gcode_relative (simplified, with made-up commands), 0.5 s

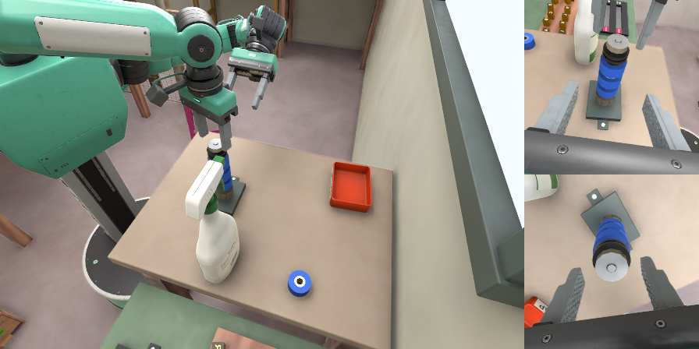R 548 139 219, 0 0 -100, -100 3 0, 59. L 516 264 232, 24 -83 -50, -96 -27 -1, 68. Base. Camera 902 -155 614, -40 52 -76, 79 61 0

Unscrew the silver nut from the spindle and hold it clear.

T1 G91 G1 X0.0 Y0.0 Z-14.5 A-0.1 B-0.1 C-6.2 S59.1
